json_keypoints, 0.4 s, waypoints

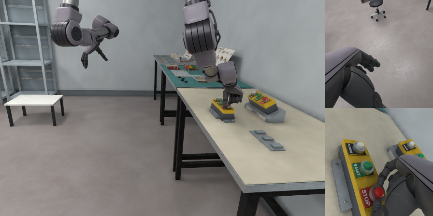R 298 -411 862, -1 1 -100, 95 -31 -1, 13, tips 15 26 108, 23 65 109, 5 44 72, -11 40 64, -27 38 58. L 251 345 1023, 40 -8 -92, 49 -82 28, 96, tips 15 12 123, 26 -105 124, 5 -106 125, -16 -106 122, -40 -102 103. Base. Camera -776 -497 1211, 87 36 -34, 39 -92 4
{"right": {"points": [299.5, -412.1, 981.9, 282.6, -405.8, 862.1, 314.3, -416.3, 861.7], "thumb": [14.9, 25.9, 107.9], "index": [22.5, 64.9, 108.9], "middle": [5.0, 43.7, 71.9], "ring": [-11.4, 40.5, 63.7], "little": [-27.1, 37.6, 57.7]}, "left": {"points": [203.5, 354.1, 1133.2, 279.4, 296.9, 1039.7, 222.5, 392.6, 1007.0], "thumb": [15.0, 12.0, 123.1], "index": [25.9, -105.4, 124.4], "middle": [5.0, -106.2, 125.3], "ring": [-16.1, -106.4, 121.7], "little": [-39.7, -102.0, 103.2]}, "base": [0.0, 0.0, 0.000]}

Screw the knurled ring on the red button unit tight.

{"right": {"points": [295.3, -410.6, 982.1, 289.7, -401.1, 862.1, 300.3, -418.1, 862.0], "thumb": [15.9, 33.9, 105.9], "index": [21.6, 57.6, 106.3], "middle": [5.0, 43.7, 67.5], "ring": [-11.4, 40.5, 59.2], "little": [-27.1, 37.6, 54.2]}, "left": {"points": [203.4, 354.2, 1133.3, 279.2, 297.0, 1039.8, 222.3, 392.6, 1007.1]}, "base": [-0.1, 0.0, 0.000]}
